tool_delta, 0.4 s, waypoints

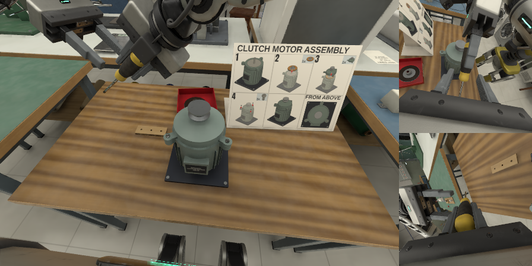R -146 171 318, -75 62 24, 59 79 -19, 29. L -189 159 339, 70 61 -37, -39 -11 -91, 53. Base. Head 6 51. Camera 488, 0 78 63, 100 0 0

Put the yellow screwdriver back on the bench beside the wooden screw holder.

R500499499500500500471 L499500532500500500500 B500500500
